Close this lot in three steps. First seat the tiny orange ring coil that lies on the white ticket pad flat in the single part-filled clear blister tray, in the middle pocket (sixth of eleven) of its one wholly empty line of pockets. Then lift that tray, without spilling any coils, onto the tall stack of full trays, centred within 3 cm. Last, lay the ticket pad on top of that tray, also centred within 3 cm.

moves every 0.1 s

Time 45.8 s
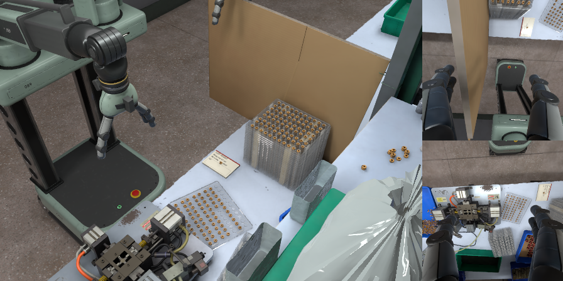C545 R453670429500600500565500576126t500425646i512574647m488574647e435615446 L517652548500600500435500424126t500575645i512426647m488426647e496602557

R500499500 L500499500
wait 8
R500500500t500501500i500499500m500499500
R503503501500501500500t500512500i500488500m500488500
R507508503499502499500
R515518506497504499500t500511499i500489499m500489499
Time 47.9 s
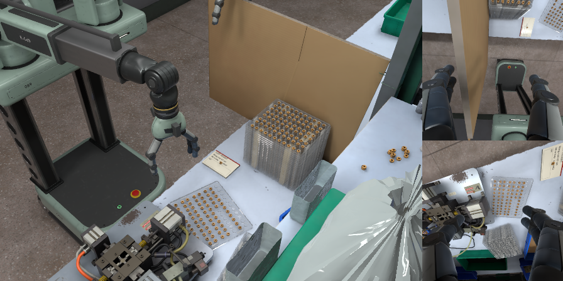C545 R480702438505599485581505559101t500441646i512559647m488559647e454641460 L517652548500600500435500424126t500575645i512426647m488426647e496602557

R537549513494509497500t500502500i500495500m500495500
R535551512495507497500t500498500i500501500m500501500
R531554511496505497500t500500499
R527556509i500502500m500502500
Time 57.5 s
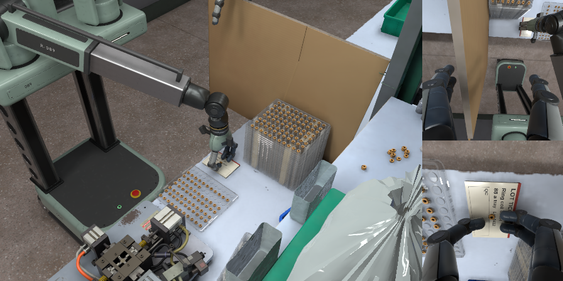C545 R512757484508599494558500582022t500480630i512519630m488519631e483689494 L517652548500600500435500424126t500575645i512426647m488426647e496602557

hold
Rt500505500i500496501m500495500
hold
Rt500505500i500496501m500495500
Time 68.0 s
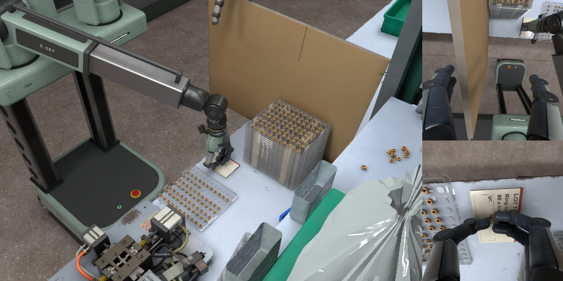C545 R508757484504600497565500576003t500488629i512509630m488506630e482689493 L517652549500600500435500424126t500575645i512426647m488426647e496602557

R499496500t500504498i500497499m500498499
R500495500t500503499
R500495500
hold
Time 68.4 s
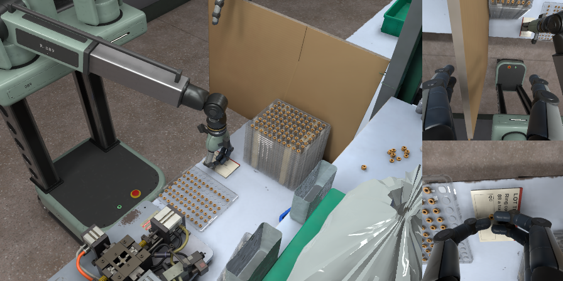C545 R508756484504600497565500576001t500489629i512509631m488505629e482688493 L517652548500600500435500424126t500575645i512426647m488426647e496602557

hold
hold
R500495497
R499492494
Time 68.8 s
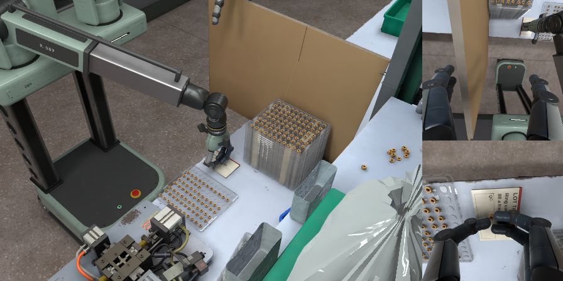C545 R508755484504600497565500576001t500489629i512509631m488504629e482688493 L517652548500600500435500424126t500575645i512426647m488426647e496602557

R497491485
R494493476499500499500
R492496467
R491498463499500498500
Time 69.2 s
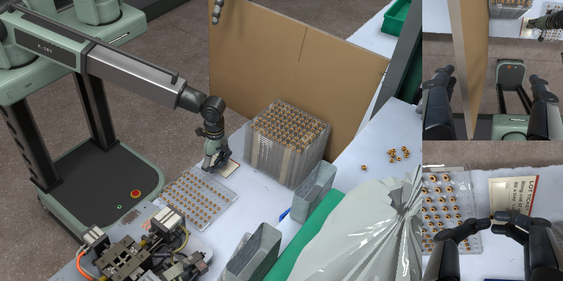C545 R506753475505600496565500576001t500489629i512510631m488504629e481686487 L517652548500600500435500424126t500575645i512426647m488426647e496602557

R492500466499500498500
R494502473
R496503482i500495498
R497503487
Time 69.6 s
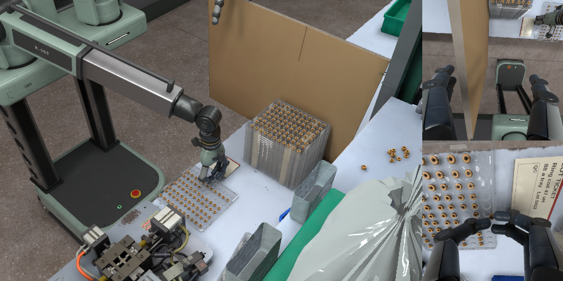C545 R504754466506600495565499576001t500489629i512509631m488504629e478687478 L517652548500600500435500424126t500575645i512426647m488426647e496602557

R498502492
hold
hold
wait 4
R500501499499500500500
